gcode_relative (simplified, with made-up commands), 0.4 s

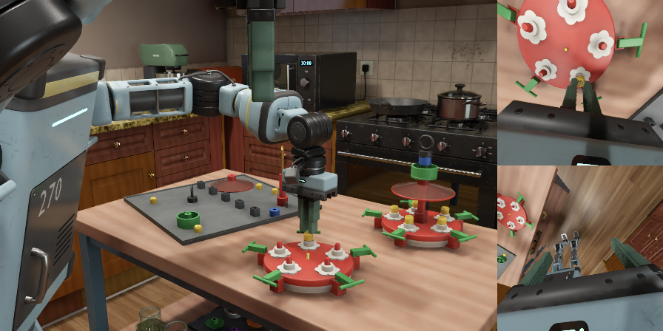R 422 -266 425, 0 0 -100, 0 -100 0, 110. L 541 185 81, 0 0 -100, -71 71 0, 13. Base. Camera 399 -795 473, 2 97 -25, 100 -2 -2

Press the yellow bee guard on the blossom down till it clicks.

T2 G91 G1 X0.0 Y0.0 Z-1.9 A0.0 B0.0 C0.0 S0.1
